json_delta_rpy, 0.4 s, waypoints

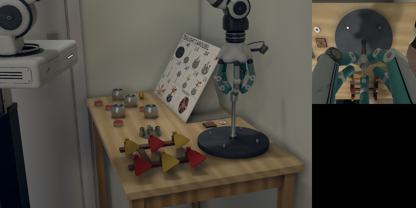R 680 176 970, 0 0 -100, -49 -87 0, 38, tips 0 -28 146, 25 -10 146, 16 21 146, -15 23 146, -24 -12 147. Base. Camera 655 -1158 1357, -16 94 -31, 99 16 -3

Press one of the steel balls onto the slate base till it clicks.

{"arm": {"position": {"x": -21.0, "y": 19.2, "z": 47.2}, "rotation": {"roll": 0.0, "pitch": -0.1, "yaw": 1.5}, "grip": 0.45, "thumb": {"thumb_x": 0.0, "thumb_y": -15.7, "thumb_z": 0.2}, "index": {"index_x": 16.8, "index_y": -4.2, "index_z": 0.2}, "middle": {"middle_x": 9.9, "middle_y": 14.2, "middle_z": 0.0}, "ring": {"ring_x": -11.4, "ring_y": 13.7, "ring_z": 0.0}, "little": {"little_x": -17.7, "little_y": -1.9, "little_z": 0.0}}, "base": {"forward": 0.1, "left": 0.0, "turn_left": 0.0}}
